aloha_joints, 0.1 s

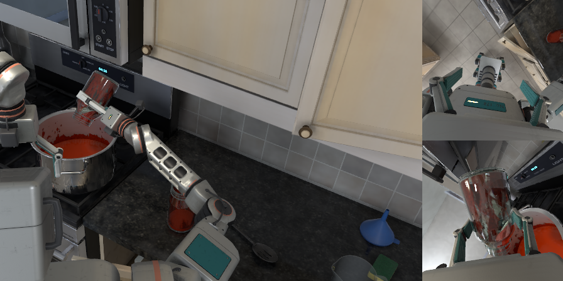R joints 76 35 -62 81 -128 19 -123, 838 -129 1250, 81 59 1, 42 -56 -72, 95. L joints 144 10 -88 82 -88 134 -149, 343 11 1368, 0 0 -100, 0 -100 0, 144. Torso joints 310. Camera -500 -203 2115, 77 -20 -60, -18 -98 10
[2.505, 0.172, -1.539, 1.427, -1.531, 2.332, -2.602, 1.00, 1.322, 0.603, -1.084, 1.409, -2.231, 0.337, -2.142, 0.66, 0.310]

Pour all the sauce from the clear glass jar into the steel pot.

[2.505, 0.173, -1.538, 1.429, -1.530, 2.331, -2.600, 1.00, 1.321, 0.610, -1.095, 1.430, -2.273, 0.325, -2.166, 0.52, 0.310]
